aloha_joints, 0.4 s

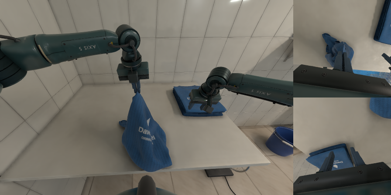R joints 97 54 -97 106 -103 76 -122, 519 -250 967, 34 -2 -94, 7 100 0, 50. L joints 110 21 -94 88 -81 86 -113, 509 42 1078, 21 -7 -98, 0 -100 7, 4. Torso joints 378. Base. Head 0 36. Camera 117 0 1322, 81 0 -59, 0 -100 0
[1.915, 0.371, -1.634, 1.529, -1.416, 1.499, -1.971, 0.03, 1.694, 0.944, -1.698, 1.853, -1.804, 1.331, -2.124, 0.45, 0.378, 0.000, 0.000, 0.000, 0.001, 0.629]

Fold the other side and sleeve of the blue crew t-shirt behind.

[1.874, 0.261, -1.613, 1.378, -1.423, 1.454, -2.041, 0.01, 1.694, 0.945, -1.698, 1.852, -1.803, 1.331, -2.125, 0.45, 0.378, 0.000, 0.000, 0.000, 0.003, 0.629]
